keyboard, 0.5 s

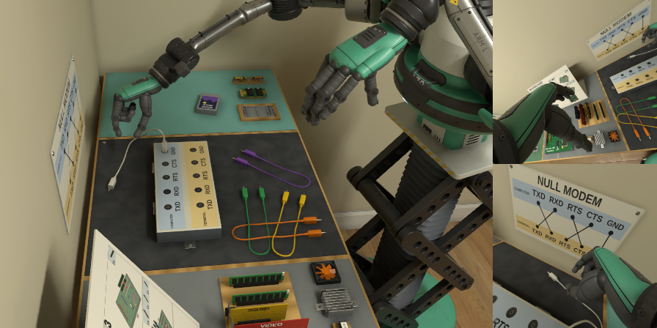R -229 699 968, -12 90 -41, -94 -23 -24, 14, tips 14 27 124, 15 68 125, 7 43 74, -10 40 66, -21 39 59. L 176 414 677, 0 100 0, 93 0 37, 96, tips 15 12 123, 21 -106 124, 4 -106 125, -13 -107 122, -28 -104 102. Base. Camera 1629, 4 63 78, 100 -7 0

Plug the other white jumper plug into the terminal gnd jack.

R> a23 f54 s24 k18 e14 l13
